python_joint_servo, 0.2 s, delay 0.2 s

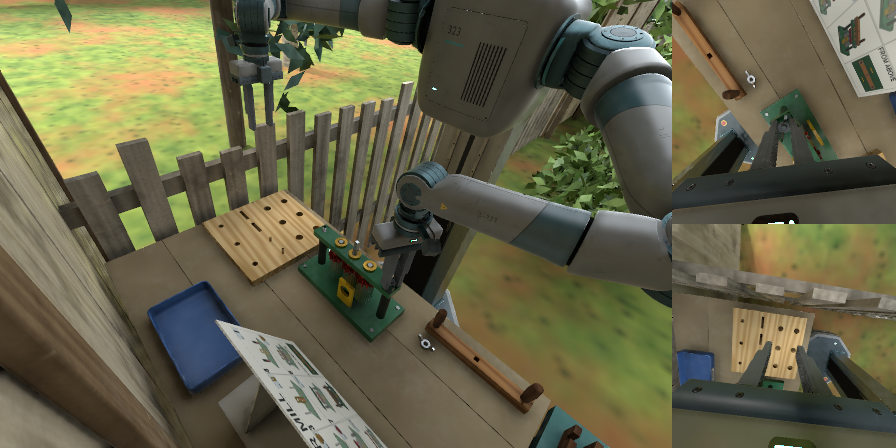R joints 84 75 -85 127 -92 90 -38, 450 -400 295, 0 0 -100, -100 0 0, 45. L joints 73 38 -98 121 69 -82 -28, 471 150 137, 0 0 -100, 92 -40 0, 20. Torso joints 875. Base. Camera 896 358 683, -55 -52 -66, -73 67 9
right.servo_j([1.464, 1.308, -1.478, 2.219, -1.602, 1.575, -0.665])
right.gripper.move(0.045)
left.servo_j([1.277, 0.668, -1.708, 2.116, 1.200, -1.423, -0.489])
left.gripper.move(0.020)
torso.move(0.875)
base.move(0.000, 0.000, 0.000)

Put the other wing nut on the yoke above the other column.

left.servo_j([1.279, 0.667, -1.709, 2.116, 1.202, -1.423, -0.502])
left.gripper.move(0.037)
